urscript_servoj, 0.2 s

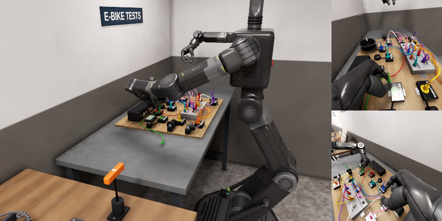R joints 86 78 -86 79 136 -73 -25, 429 -400 1114, -29 50 -82, 86 50 0, 12, tips 15 28 124, 15 66 125, 6 43 74, -10 40 66, -21 39 59. L joints 61 12 -63 45 104 -79 -44, 484 13 911, -51 -14 -85, -26 97 -1, 0, tips 14 -36 123, 16 -57 125, 7 -45 63, -10 -43 56, -22 -42 51. Torso joints 388. Base. Camera -79 1299 1421, 35 -87 -35, -93 -37 -2
servoj([1.5042, 1.3669, -1.4964, 1.3746, 2.3731, -1.2725, -0.4412]) # right
rq_move(222) # right
set_thumb([0.015, 0.028, 0.124]) # right
set_index([0.015, 0.066, 0.125]) # right
set_middle([0.006, 0.043, 0.074]) # right
set_ring([-0.010, 0.040, 0.066]) # right
set_little([-0.021, 0.039, 0.059]) # right
servoj([1.0571, 0.2088, -1.0997, 0.7879, 1.8170, -1.3793, -0.7672]) # left
rq_move(254) # left
set_thumb([0.014, -0.036, 0.123]) # left
set_index([0.016, -0.057, 0.125]) # left
set_middle([0.007, -0.045, 0.063]) # left
set_ring([-0.010, -0.043, 0.056]) # left
set_little([-0.022, -0.042, 0.051]) # left
set_torso([0.388])
set_base([0.000, 0.000, 0.0000])

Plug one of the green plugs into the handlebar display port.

servoj([1.5033, 1.3659, -1.4969, 1.3726, 2.3738, -1.2729, -0.4423]) # right
set_thumb([0.015, 0.027, 0.124]) # right
set_index([0.015, 0.067, 0.125]) # right
set_little([-0.021, 0.040, 0.059]) # right
servoj([1.0563, 0.2118, -1.1004, 0.7937, 1.8154, -1.3752, -0.7645]) # left
rq_move(255) # left
set_thumb([0.016, -0.047, 0.119]) # left
set_index([0.018, -0.044, 0.120]) # left
set_middle([0.007, -0.045, 0.062]) # left
set_ring([-0.011, -0.043, 0.056]) # left
set_little([-0.022, -0.042, 0.050]) # left
set_base([0.000, 0.000, -0.0004])
